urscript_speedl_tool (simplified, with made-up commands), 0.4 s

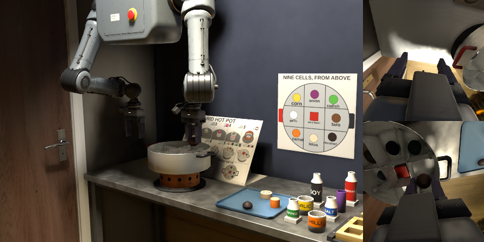R 42 328 1649, 1 100 0, 74 -1 -67, 38. L -228 342 1880, 0 100 0, 74 0 -67, 80. Base. Camera 540, 0 15 99, 100 3 0

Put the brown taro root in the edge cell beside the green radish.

right: speedl(in_tool([-0.001, -0.001, 0.053, 0.00, 0.00, 0.00]), a=5)
right: rq_move(164)
left: speedl(in_tool([0.000, 0.000, 0.000, 0.00, 0.00, 0.00]), a=5)
left: rq_move(39)
set_base([0.000, 0.000, 0.000])
